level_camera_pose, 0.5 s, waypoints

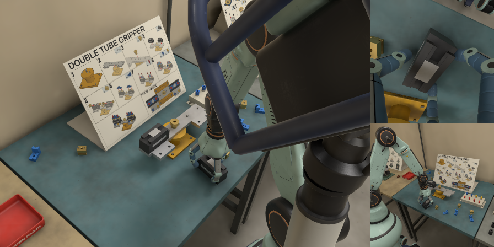R 146 859 718, 1 100 -1, -74 0 -67, 69, tips 0 -43 147, 37 21 147, -37 22 146. Base. Camera 889, 6 69 72, 100 -8 0
R537715429501600499426500433069t500500500i500500500m500500500 B500500500

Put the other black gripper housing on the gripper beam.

R537715429501600499426500433029t500523495i477487493m523486493
